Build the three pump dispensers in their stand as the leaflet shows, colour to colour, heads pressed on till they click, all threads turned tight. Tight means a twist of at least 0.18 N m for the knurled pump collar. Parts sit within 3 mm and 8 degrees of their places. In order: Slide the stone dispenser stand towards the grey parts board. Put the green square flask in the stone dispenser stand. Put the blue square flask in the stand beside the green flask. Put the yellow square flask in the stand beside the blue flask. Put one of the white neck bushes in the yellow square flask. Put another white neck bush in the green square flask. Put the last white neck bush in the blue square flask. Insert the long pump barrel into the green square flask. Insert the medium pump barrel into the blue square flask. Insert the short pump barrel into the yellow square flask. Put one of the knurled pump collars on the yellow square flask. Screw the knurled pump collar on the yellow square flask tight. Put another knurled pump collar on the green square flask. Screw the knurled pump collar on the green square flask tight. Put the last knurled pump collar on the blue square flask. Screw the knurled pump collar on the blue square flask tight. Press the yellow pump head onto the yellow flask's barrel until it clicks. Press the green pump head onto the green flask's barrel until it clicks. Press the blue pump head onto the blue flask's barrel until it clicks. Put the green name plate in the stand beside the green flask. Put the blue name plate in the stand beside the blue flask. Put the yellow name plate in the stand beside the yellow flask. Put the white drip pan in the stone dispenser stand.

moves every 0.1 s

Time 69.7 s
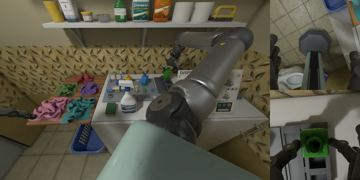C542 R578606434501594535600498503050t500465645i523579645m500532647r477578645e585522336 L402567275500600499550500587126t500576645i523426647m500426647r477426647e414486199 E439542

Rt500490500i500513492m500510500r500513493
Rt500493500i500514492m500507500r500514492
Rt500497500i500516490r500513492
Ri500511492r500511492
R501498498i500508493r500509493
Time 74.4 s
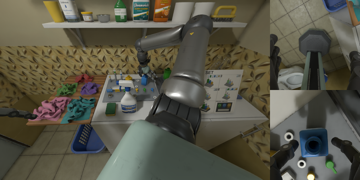C542 R523614419518594529587498451061t500460645i523602629m500538647r477603629e560515352 L402567275500600499550500587126t500576645i523426647m500426647r477426647e414486199 E439542

Rt500505500m500495500
Rt500505500m500495500
Rt500505500m500495500
Rt500505500m500495500
Rt500505500m500495500
Rt500501500m500498500
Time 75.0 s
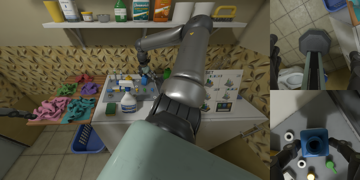C542 R523614419518594529587498451047t500467645i523602629m500531647r477603629e560515352 L402568275500600499550500587126t500576645i523426647m500426647r477426647e414486199 E439542

Rt500506498i500499501m500489497r500497502
Rt500513497i500496504m500480494r500494505
Rt500517496i500493506m500475492r500494505
R500497499i500493506r500494505
R501487499t500517496i500493505m500475493r500494505
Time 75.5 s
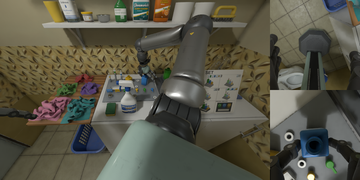C542 R523614419518594529587498451044t500468645i523597634m500530646r477596634e560515352 L402567275500600499550500587126t500576645i523426647m500426647r477426647e414486199 E439542

R502476497i500493505r500493505
R507472490500498500500m500475492r500493504
R515475481500495500500i500494504r500493504
R524480470501492500500i500495503r500493504
R532485463500489500500r500493504
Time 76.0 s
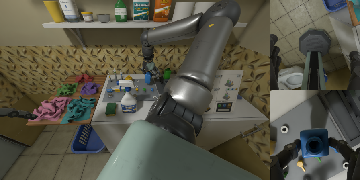C542 R531601409515594531592498460044t500468645i523587641m500529646r477585642e568507341 L402568275500600499550500587126t500576645i523426647m500426647r477426647e414486199 E439542

R540490466500488500500i500497502r500493504
R547493474500487500500i500497502r500495503
R551496486499487500500
R552498497499488500500i500499500
R551499510500488500500
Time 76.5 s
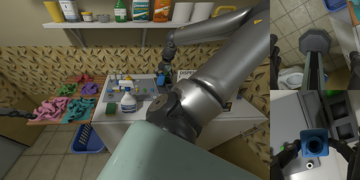C542 R557599402507594533598499483044t500468645i523583643m500529646r477579645e585502318 L402567276500600499550500587126t500576645i523426647m500426647r477426647e414486200 E439542

R549499519500488500500
R546499527500488499500i500498501r500500499
R541500529500489499500
R530505522500491500500i500496502
R517508513501495500500r500499500
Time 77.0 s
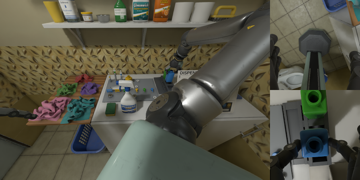C542 R578601415500594533600499502044t500468645i523581644m500529646r477579644e587505319 L402568275500600499550500587126t500576645i523426647m500426647r477426647e414486199 E439542

R508506505
hold
hold
hold
hold
R500501499500499500500
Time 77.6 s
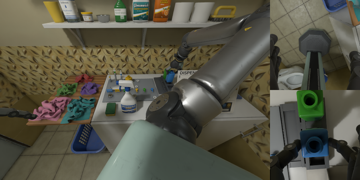C542 R579602416501594534600498503044t500468645i523580645m500529646r477578645e587506320 L402568275500600499550500587126t500576645i523426647m500426647r477426647e414486199 E439542

R500504499
R500505499
R500504498
R500504498
hold
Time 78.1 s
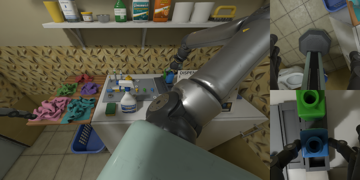C542 R579605416500594534600498504044t500468645i523580645m500529646r477578645e587507321 L402568275500600499550500587126t500576645i523426647m500426647r477426647e414486199 E439542

R500501498
R500500498
R500501498
R500501498e502505501
R500501498
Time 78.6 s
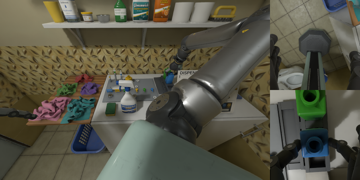C542 R579606415500594534600498504044t500468645i523580645m500529646r477578645e588508321 L402567275500600499550500587126t500576645i523426647m500426647r477426647e414486199 E439542

R501501499
R501501499
R500503499
R500504498
R500504498
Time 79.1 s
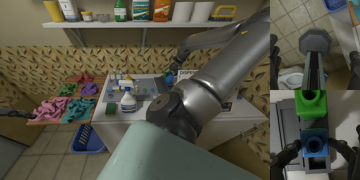C542 R579608416500594534600498504044t500468645i523580645m500529646r477578645e588509321 L402567275500600499550500587126t500576645i523426647m500426647r477426647e414486199 E439542

R500504499
R500504499
R500504499
R500504499
R500504498
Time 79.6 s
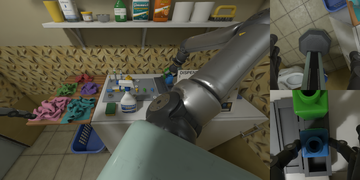C542 R579611416500594534600498504044t500468645i523580645m500530646r477578645e588510323 L402567275500600499550500587126t500576645i523426647m500426647r477426647e414486199 E439542

R501502498
R501501499
R501501499
R500501498
R500501498
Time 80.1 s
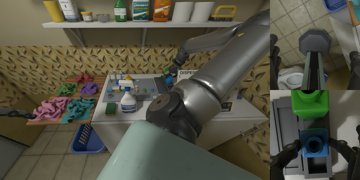C542 R579612416500594534600498504044t500468645i523580645m500529646r477578645e589511323 L402567275500600499550500587126t500576645i523426647m500426647r477426647e414486199 E439542

hold
R500499499
R501499499
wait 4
Rt500515496i500499500m500478494
Rt500507499m500490498
Rt500499500i500501500m500500501
Ri500501500m500501500
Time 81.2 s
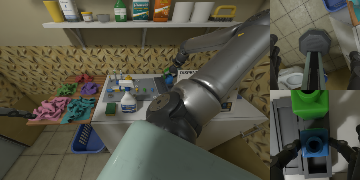C542 R579612416500594534600498504047t500466645i523580645m500531647r477578645e588511323 L402567275500600499550500587126t500576645i523426647m500426647r477426647e414486199 E439542

Rt500499500
hold
Rt500498500i500501499m500502500r500502499
R500499498t500494500i500505497m500506500r500506497
Rt500491500i500513492m500509500r500515492
Rt500493500i500515491m500507500r500515492
Rt500497500i500515490r500516490
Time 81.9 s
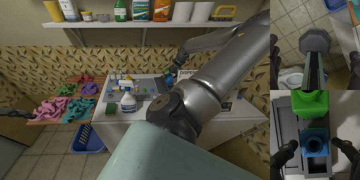C542 R579612416500594534600498504063t500458645i523593637m500539647r477592637e588511323 L402567275500600499550500587126t500576645i523426647m500426647r477426647e414486199 E439542

Ri500510492r500510492
Ri500506494r500507494
R501490499i500503497r500503497
R501479499i500502498r500502498
R497471498501499500500
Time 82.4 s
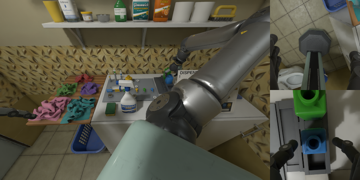C542 R579607416500594534600498504064t500458645i523597634m500540647r477598634e588509322 L402567275500600499550501587126t500576645i523426647m500426647r477426647e414486199 E439542

R491468499501497500500
R479469500501493500500i500502498r500503498
R464472502502489501500
R454481502502487501500i500503497r500504497
R449491502503486501500r500504496e495500508
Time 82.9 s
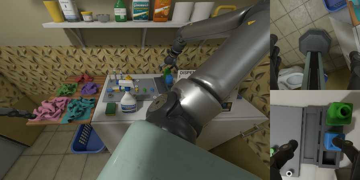C542 R561593417494593537598498521064t500458645i523595636m500540647r477600631e584502320 L402567275500600499550500587126t500576645i523426647m500426647r477426647e414486199 E439542

R447497502503486501500i500505496e496504512
R447498502503486502500r500503497
R447498502503486502500r500502498
R446499502503486502500i500504496
R447499502503487501500i500504497
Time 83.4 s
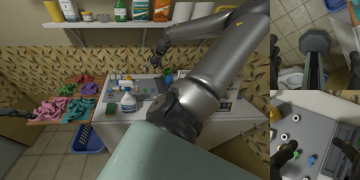C542 R531594419481591538589499546064t500458645i523599632m500540647r477599633e581504327 L402567275500600499550500587126t500576645i523426647m500426647r477426647e414486199 E439542

R447498502503486502500
R447498502502486502500r500503498
R447499503502486502500
R448503503503487502500r500504496
R450508502503486502500
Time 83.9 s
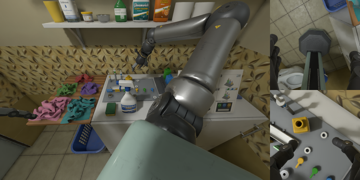C542 R502595421469588535574499567064t500458645i523603629m500540647r477601630e572507338 L402567275500600499550501587126t500576645i523426647m500426647r477426647e414486199 E439542

R455519501503486502500
R463529502503488502500e488527526
R475532501502491502500
R489528500
R497516498
